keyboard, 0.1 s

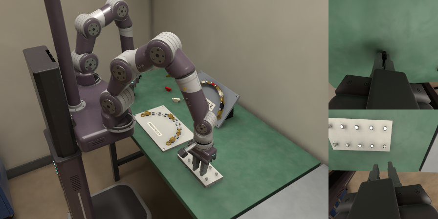R 137 801 727, 0 100 0, 70 0 -72, 26. L -184 880 1365, -1 100 0, 24 0 -97, 10. Base. Camera 1753, 0 59 81, 100 -1 0

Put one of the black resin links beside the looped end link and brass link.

L> d3 r14 s4 x10
